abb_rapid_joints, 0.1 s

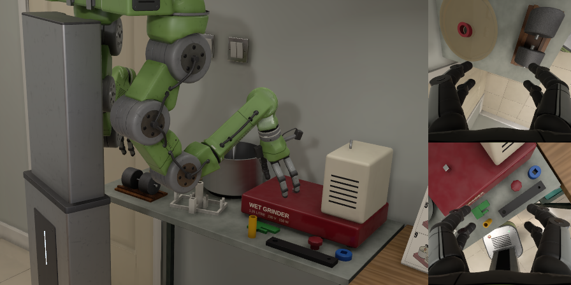R joints -3 -38 61 98 133 126 -114, 444 -184 198, 34 -1 -94, -29 -95 -9, 98, tips 18 -58 147, 18 56 147, -18 56 147, -18 -56 147. L joints 51 -28 54 91 140 132 113, 339 456 152, 24 5 -97, -85 -48 -23, 98, tips 18 58 147, 18 -56 147, -18 -56 147, -18 56 147. Torso joints 754. Base. Camera -639 -1288 784, 58 76 -30, 80 -60 3
T_ROB_R: MoveAbsJ [-3.4,-37.5,60.9,97.7,133.5,126.2,-114.2], vmax, fine, tool0;
T_ROB_R: g_MoveTo 97.9;
T_ROB_R: Set_thumb [18.4,-58.1,146.6];
T_ROB_R: Set_index [18.4,55.8,146.7];
T_ROB_R: Set_middle [-18.4,55.8,146.7];
T_ROB_R: Set_ring [-18.4,-55.9,146.7];
T_ROB_L: MoveAbsJ [50.8,-28.4,53.6,90.8,140.5,132.0,113.1], vmax, fine, tool0;
T_ROB_L: g_MoveTo 98.2;
T_ROB_L: Set_thumb [18.4,58.4,147.0];
T_ROB_L: Set_index [18.4,-55.8,146.9];
T_ROB_L: Set_middle [-18.4,-55.8,146.9];
T_ROB_L: Set_ring [-18.4,55.8,146.9];
Set_torso [754.3];
Set_base [0.0,0.0,0.0];

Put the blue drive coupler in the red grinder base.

T_ROB_R: MoveAbsJ [4.7,-31.3,55.2,95.9,139.0,117.6,-110.0], vmax, fine, tool0;
T_ROB_R: g_MoveTo 83.2;
T_ROB_R: Set_thumb [18.4,-52.7,146.6];
T_ROB_R: Set_index [18.4,44.4,146.7];
T_ROB_R: Set_middle [-18.4,44.4,146.7];
T_ROB_R: Set_ring [-18.4,-44.4,146.7];
T_ROB_L: MoveAbsJ [41.1,-23.9,51.8,89.9,140.3,123.5,106.9], vmax, fine, tool0;
T_ROB_L: g_MoveTo 84.0;
T_ROB_L: Set_thumb [18.4,52.4,147.0];
T_ROB_L: Set_index [18.4,-44.8,146.9];
T_ROB_L: Set_middle [-18.4,-44.8,146.9];
T_ROB_L: Set_ring [-18.4,44.9,146.9];
